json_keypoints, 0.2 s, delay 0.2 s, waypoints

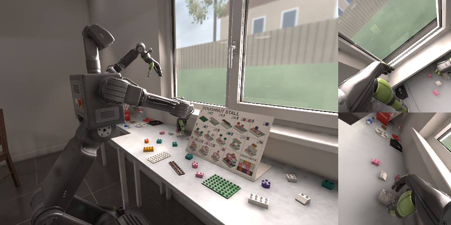R 597 12 806, 0 0 -100, 37 93 0, 44, tips 15 17 124, 24 76 125, 6 76 125, -10 40 66, -21 39 60. L 542 236 1216, 0 0 -100, -100 0 0, 96, tips 15 12 123, 21 -106 124, 4 -106 125, -13 -107 122, -28 -104 102. Base. Camera -240 -909 1234, 61 76 -22, 78 -63 -3
{"right": {"points": [596.5, 12.2, 925.5, 584.6, -17.9, 805.6, 608.5, 41.3, 805.4], "thumb": [14.9, 17.5, 124.1], "index": [23.7, 76.4, 125.5], "middle": [6.4, 76.3, 125.4], "ring": [-10.0, 40.2, 66.0], "little": [-21.5, 38.9, 59.6]}, "left": {"points": [541.8, 236.6, 1336.2, 483.5, 236.3, 1216.3, 599.5, 236.5, 1216.1], "thumb": [15.0, 12.0, 123.1], "index": [21.1, -105.6, 124.2], "middle": [4.0, -106.2, 125.3], "ring": [-12.5, -106.9, 121.5], "little": [-28.1, -104.4, 102.2]}, "base": [0.0, 0.0, 0.000]}

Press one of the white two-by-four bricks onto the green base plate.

{"right": {"points": [592.6, 10.5, 906.2, 582.0, -16.9, 786.3, 604.0, 37.2, 786.2], "thumb": [14.9, 22.5, 124.1], "index": [23.7, 71.4, 125.5], "middle": [6.5, 71.3, 125.4], "ring": [-10.0, 40.6, 66.3], "little": [-20.8, 38.9, 58.6]}, "left": {"points": [542.0, 236.4, 1336.1, 483.8, 236.2, 1216.2, 599.8, 236.4, 1216.0]}, "base": [-0.5, -0.4, -0.001]}
